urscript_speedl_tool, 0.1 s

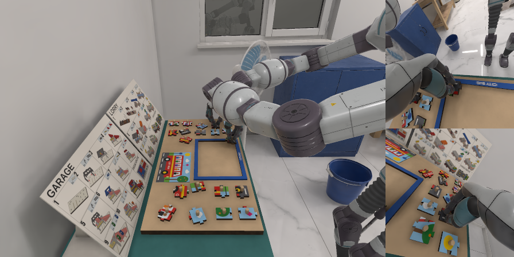R 106 602 1116, -3 100 1, -99 -3 14, 0, tips 22 46 153, 34 65 155, 9 69 154. L 163 584 938, -12 99 -12, -83 -16 -53, 0, tips 22 -48 153, 34 -70 155, 9 -66 154. Base. Camera 1451, -2 50 87, 100 3 0

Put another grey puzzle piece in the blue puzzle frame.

speedl(in_tool([0.000, 0.000, 0.000, 0.00, 0.00, 0.00]), a=5) # right
rq_move(255) # right
set_thumb([0.000, 0.000, 0.000]) # right
set_index([0.000, 0.000, 0.000]) # right
set_middle([0.000, 0.000, 0.000]) # right
speedl(in_tool([0.000, 0.000, 0.000, 0.00, 0.00, 0.00]), a=5) # left
rq_move(255) # left
set_thumb([0.000, 0.000, 0.000]) # left
set_index([0.000, 0.000, 0.000]) # left
set_middle([0.000, 0.000, 0.000]) # left
set_base([0.000, 0.000, 0.00])
